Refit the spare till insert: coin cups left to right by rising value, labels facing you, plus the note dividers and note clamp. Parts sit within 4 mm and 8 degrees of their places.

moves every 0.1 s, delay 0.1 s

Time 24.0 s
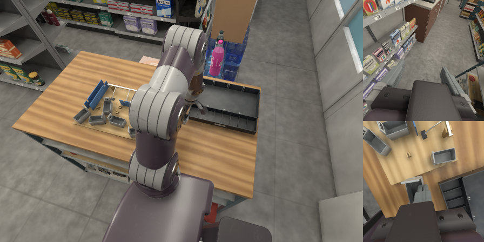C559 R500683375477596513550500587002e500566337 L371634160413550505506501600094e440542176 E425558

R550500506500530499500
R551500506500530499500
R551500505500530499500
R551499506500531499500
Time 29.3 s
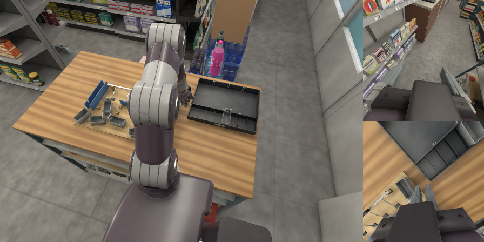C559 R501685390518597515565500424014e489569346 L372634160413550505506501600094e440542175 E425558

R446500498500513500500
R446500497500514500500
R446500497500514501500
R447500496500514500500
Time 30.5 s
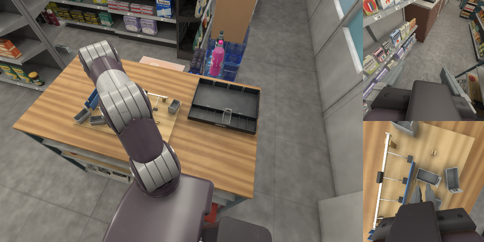C559 R437686386527596505516500401014e447580343 L372634160413550505506501600094e440542176 E425558

R497501499500501501500
hold
hold
hold
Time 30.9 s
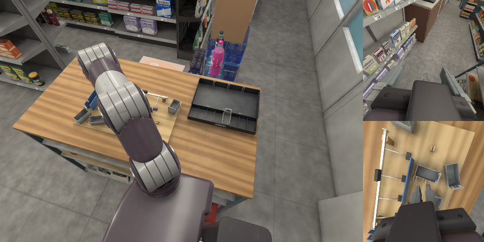C559 R435687386526596504514500401014e445581343 L372634160413550505506501600094e440542176 E425558

hold
R501498500
R502498500
hold
R501499499
hold
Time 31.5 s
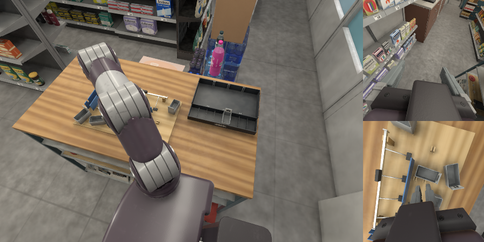C559 R436687386526596504514500401014e445581343 L372634160413550505506501600094e440542175 E425558

hold
B503501500
B512506499
B524514497
B536520496
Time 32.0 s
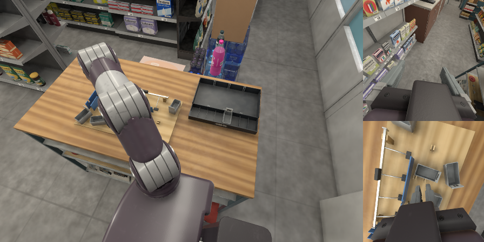C559 R435687386525597504514500401014e444581343 L371633160413549505506501600094e439542175 E425558

B545525495
B551528495
B553530495
B551528495
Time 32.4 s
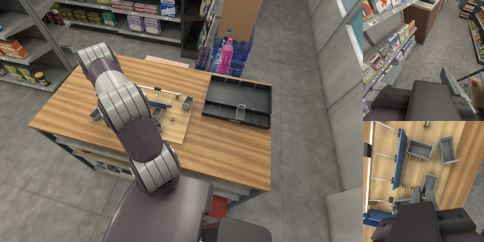C559 R436687386526596504514501401014e449581344 L372634160414550505506500600094e444542176 E425558

B546525495
B537520496
B526515497
B513507498
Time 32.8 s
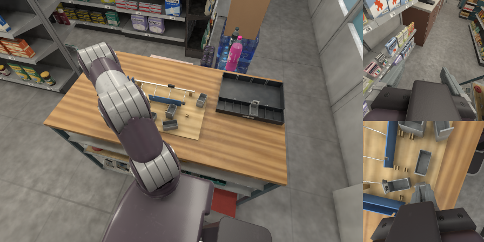C559 R437687386526596504514501401014e449581344 L373635160414550505506500600094e444542176 E425558

hold
hold
hold
hold
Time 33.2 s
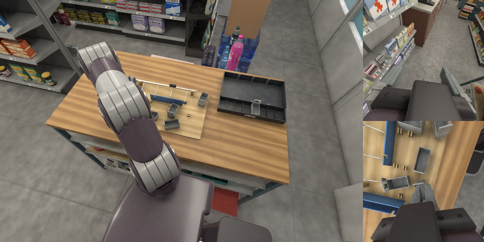C559 R436687386526597504514500401014e445581343 L372634160413549505506501600094e440542175 E425558

hold
hold
hold
hold
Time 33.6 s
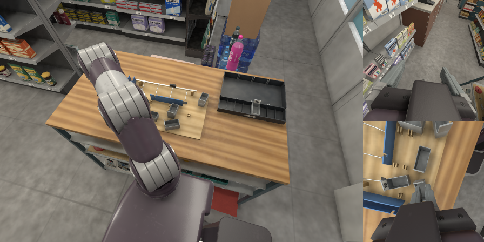C559 R436687386526596504514500401014e446581343 L372634160414550505506500600094e441542176 E425558

hold
R498499499500500499500
R495499498500500497500
R493499497501500496500
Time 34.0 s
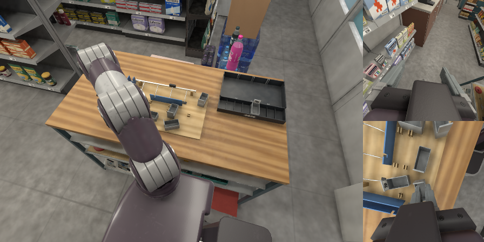C559 R435687386527596504514500401014e445581343 L372634160413550505506501600094e440542175 E425558

R492500497501501496500
R494506497500501497500
R495513498500500498500
R497520499500500498500
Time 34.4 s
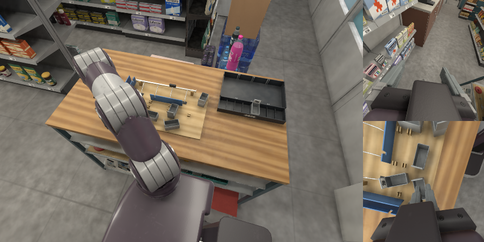C559 R432689385532595504513500401014e441584343 L372634160413550505506500600094e440542176 E425558

R498524499
R499525499
R500523499
R501518499
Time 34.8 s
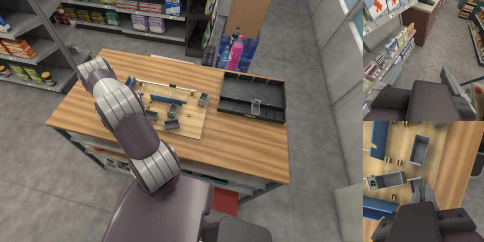C559 R431699385534594504513499401014e439593344 L372634160413550505506501600094e440542175 E425558

R501514499
R501509499
R501504499
R500501500
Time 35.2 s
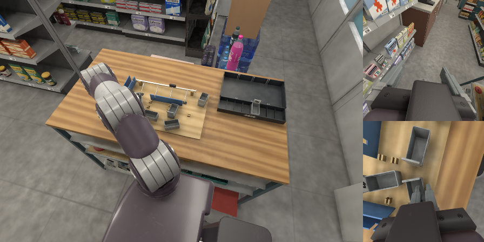C559 R431705385534594504513500401014e438599345 L372634160413550505506501600094e440542175 E425558

hold
R501499499
R501499499500500500486
hold
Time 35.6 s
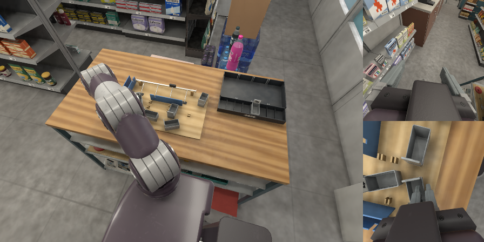C559 R431705385534594504513500401009e438599345 L372634160413550505506501600094e440542175 E425558

hold
R501499499
R501497499
R501489499
R501479500
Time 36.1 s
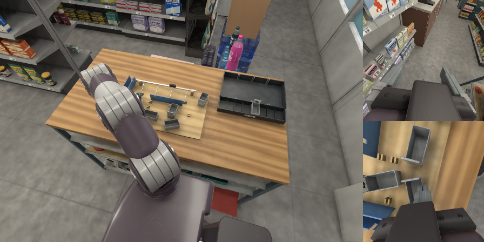C559 R431705385534594504513500401002e438599345 L372634160413550505506501600094e440542175 E425558

R501464500
R504454500
R517456503500497500500
R532466506500494499500
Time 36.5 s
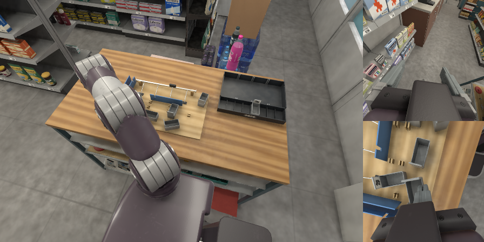C559 R431692385533594505513500401002e440588343 L372634160413550505506501600094e440542175 E425558

R544481509499492499500
R551492511499490499500
R553498511500489500500
R553499511501489500500
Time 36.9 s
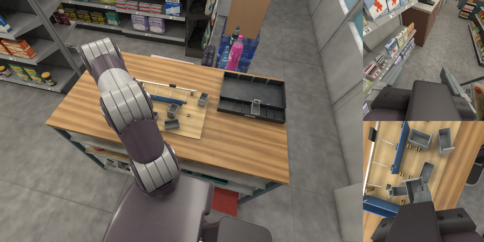C559 R448683389533594508525499403002e450577343 L372634160413550505506500600094e440542176 E425558

R553499510500489500500
R553499510500488499500
R553499510501488499500
R552499510501489500500
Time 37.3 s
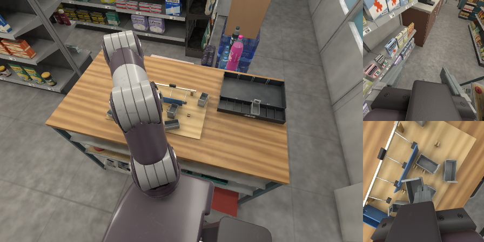C559 R471683393531594513541500409002e464573345 L372634160413550505506501600094e440542175 E425558

R552499509500489500500
R553499509500489499500
R553499508501489499500
R553499507501488500500
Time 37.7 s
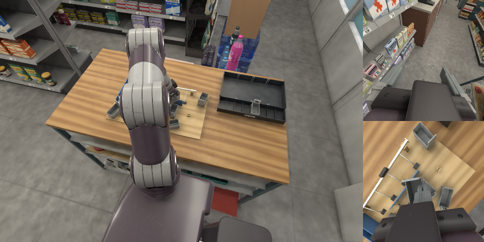C559 R493683397528594518555500417002e478572346 L371634160413550505506500600094e440542175 E425558

R553499507501488500500
R554499507501488499500
R554499505500489499500
R553498505500489500500
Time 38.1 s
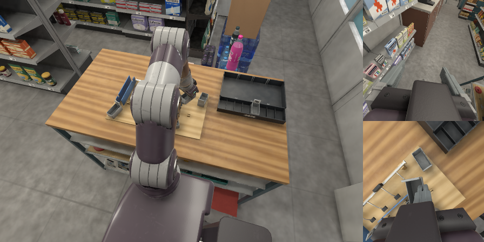C559 R516683400524594524569500428002e493572347 L371634160413550505506500600094e440542175 E425558

R554498504501488500500
R554499504501488499500
R554499503501488499500
R554499502501489499500
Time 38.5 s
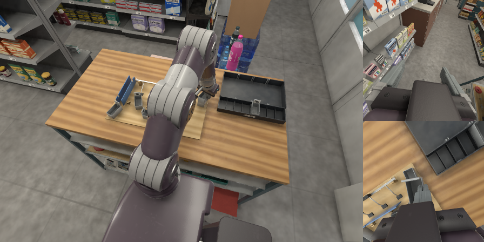C559 R538683401519594527581500441002e509573348 L371634160413550505506500600094e439542175 E425558

R554499501501489499500
R553499500500488499500
R553499500500488499500
R552499499501488500500
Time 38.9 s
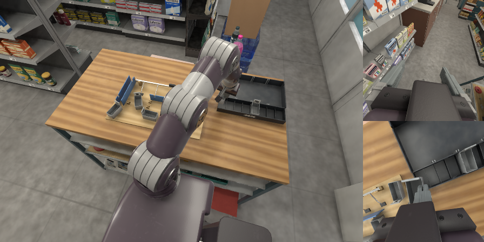C559 R561683402515594530590500456002e524580345 L371634160413550505506500600094e439542175 E425558

R550503499501489500500
R545507499501490499500
R529511499501493499500
R513513500
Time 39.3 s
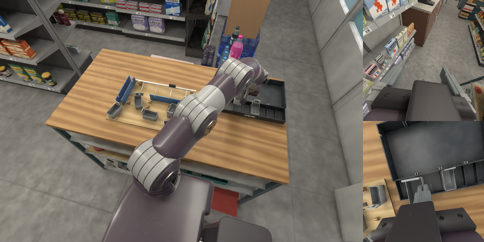C559 R583685401509594532596501472002e536594341 L371634160413550505506500600094e439542175 E425558

R503508500
R499502500500500499500
hold
hold
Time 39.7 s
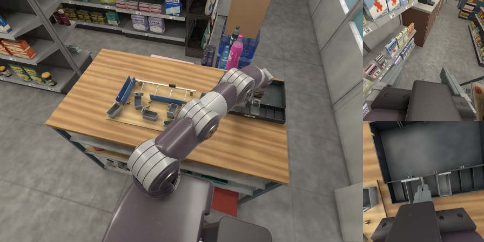C559 R587688401509594533597500474002e538601340 L371634160413550505506501600094e439542175 E425558

R499499499
hold
R498498499
R497498499
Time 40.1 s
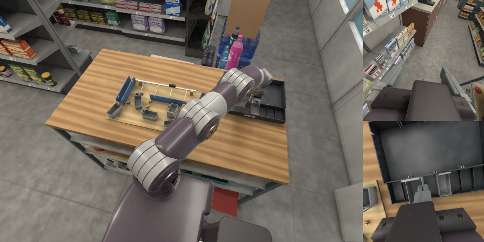C559 R587688401509594533597500474002e538601340 L371634160413550505506501600094e439542175 E425558

hold
hold
hold
R497505499
